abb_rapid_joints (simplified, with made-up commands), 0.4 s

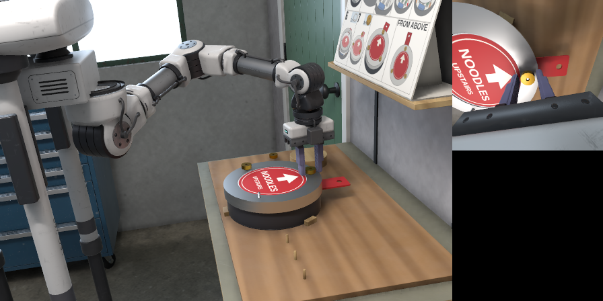R joints -56 106 91 109 -104 -83 -151, 712 5 102, 1 0 -100, 99 15 1, 34. Torso joints 649. Base. Camera 426 -1020 564, 8 93 -35, 99 -12 -10
MoveAbsJ [-55.9,105.7,91.4,109.1,-104.0,-83.5,-151.2], v10, fine, tool0;
g_MoveTo 33.6;
Set_torso [649.2];
Set_base [0.0,0.0,0.0];

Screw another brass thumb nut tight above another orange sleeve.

g_MoveTo 12.6;
